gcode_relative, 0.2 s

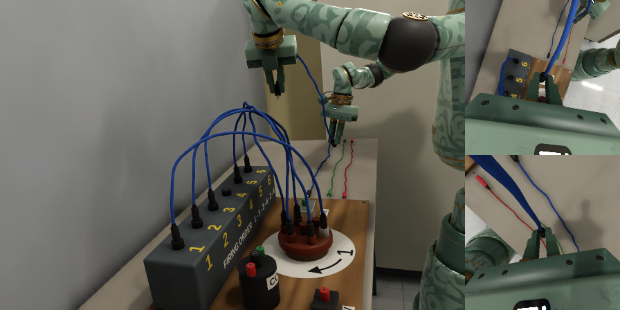R 441 -2 925, 21 11 -97, 90 -41 14, 13. L 518 333 1160, 8 -47 -88, -99 -13 -3, 13. Base. Camera 261 1181 1266, 41 -87 -29, -91 -39 -14

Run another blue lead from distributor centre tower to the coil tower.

T1 G91 G1 X0.0 Y0.0 Z0.0 A0.0 B0.0 C0.0 S0.0
T2 G91 G1 X0.0 Y0.0 Z0.0 A0.0 B0.0 C0.0 S0.3
M100 (base) 0.6 1.9 0.1
